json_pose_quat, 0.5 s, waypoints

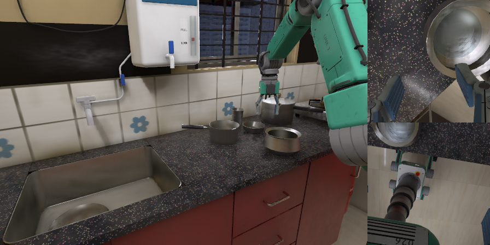R 357 -96 1233, 0 0 -100, 0 -100 0, 116. L 478 90 1035, -2 -2 -100, -57 -82 3, 62. Camera -175 766 1286, 87 -37 -31, -40 -91 -3
{"right": {"position": [0.357, -0.096, 1.233], "rotation": [0.000, 1.000, 0.000, -0.001], "gripper": 0.116}, "left": {"position": [0.478, 0.090, 1.035], "rotation": [0.011, 0.955, -0.296, -0.009], "gripper": 0.062}}

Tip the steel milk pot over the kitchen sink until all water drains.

{"right": {"rotation": [0.001, 1.000, 0.000, 0.000]}, "left": {"position": [0.482, 0.074, 1.007], "rotation": [0.014, 0.948, -0.319, -0.006]}}
